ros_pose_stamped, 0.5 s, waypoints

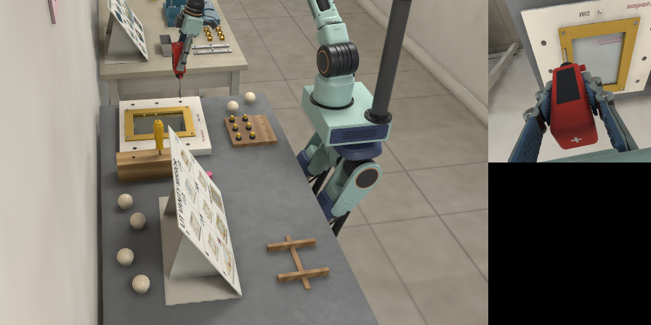R 514 -271 223, 28 3 -96, -11 99 0, 41. Base. Camera 698 1521 1109, -19 -78 -59, -98 21 3
pose: {position: {x: 0.5136, y: -0.2709, z: 0.2234}, orientation: {x: -0.055, y: 0.988, z: 0.007, w: 0.144}}
gripper: {position: 0.0411}
base: {forward: 0.0000, left: 0.0000, turn_left: 0.000}

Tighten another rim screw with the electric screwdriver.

pose: {position: {x: 0.6598, y: -0.2778, z: 0.2257}, orientation: {x: -0.051, y: 0.988, z: 0.013, w: 0.143}}
gripper: {position: 0.0316}
base: {forward: 0.0001, left: -0.0001, turn_left: 0.000}
